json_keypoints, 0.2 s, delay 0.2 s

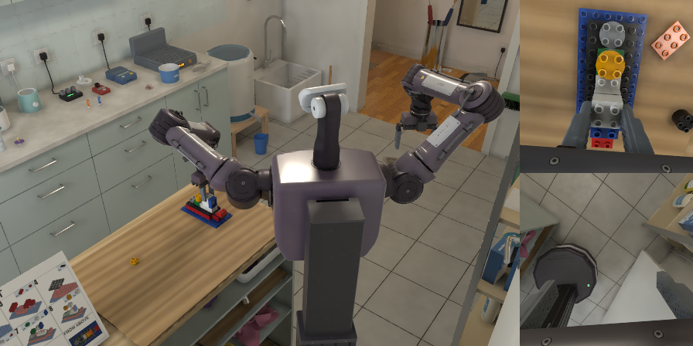R 421 -380 335, 0 0 -100, 0 -100 0, 110. L 487 364 102, 0 0 -100, 75 -66 0, 30. Base. Camera -1080 221 1270, 82 -3 -56, -5 -100 -2
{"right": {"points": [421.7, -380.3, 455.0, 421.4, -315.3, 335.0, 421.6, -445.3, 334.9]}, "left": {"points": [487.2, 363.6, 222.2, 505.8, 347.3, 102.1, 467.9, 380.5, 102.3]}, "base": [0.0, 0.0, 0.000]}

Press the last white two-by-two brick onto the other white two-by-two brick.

{"right": {"points": [421.8, -380.2, 455.0, 421.5, -315.2, 335.0, 421.7, -445.2, 335.0]}, "left": {"points": [487.0, 365.7, 221.5, 494.4, 359.4, 101.5, 479.1, 372.6, 101.5]}, "base": [0.1, 0.0, 0.000]}
